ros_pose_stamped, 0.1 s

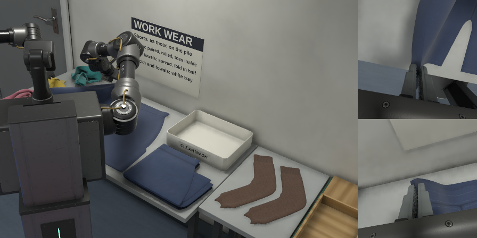R 700 -370 867, 46 -58 -67, -80 -60 -2, 5. L 515 -4 945, 8 -9 -99, -80 -60 -1, 6. Base. Camera -1175 -40 1847, 80 -28 -54, -29 -95 5
right_pose: {position: {x: 0.7001, y: -0.3698, z: 0.8675}, orientation: {x: 0.816, y: -0.413, z: 0.367, w: 0.171}}
right_gripper: {position: 0.0048}
left_pose: {position: {x: 0.5155, y: -0.0041, z: 0.9453}, orientation: {x: 0.892, y: -0.447, z: 0.057, w: 0.023}}
left_gripper: {position: 0.0063}
base: {forward: 0.0000, left: 0.0000, turn_left: 0.000}

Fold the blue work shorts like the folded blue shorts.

right_pose: {position: {x: 0.6851, y: -0.3798, z: 0.8780}, orientation: {x: 0.813, y: -0.413, z: 0.372, w: 0.171}}
right_gripper: {position: 0.0000}
left_pose: {position: {x: 0.4905, y: -0.0215, z: 0.9627}, orientation: {x: 0.893, y: -0.447, z: 0.052, w: 0.022}}
left_gripper: {position: 0.0076}
